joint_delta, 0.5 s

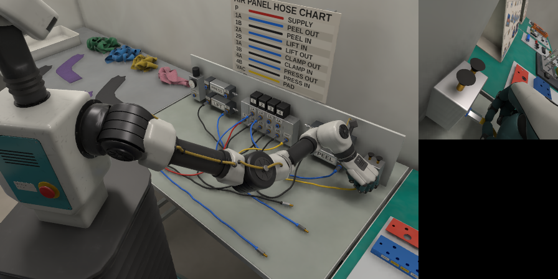R joints 25 47 46 5 -77 96, 338 -750 36, 9 -5 -99, -46 -89 1, 0, tips 17 39 108, 19 54 109, 6 44 71, -10 41 62, -22 40 57. Torso joints 359. Base. Camera -465 -503 854, 74 23 -63, 23 -97 -7

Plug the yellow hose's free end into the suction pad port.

R463514547525488516503t500494499i499508498m500500503r500499502l500500502 B500500501
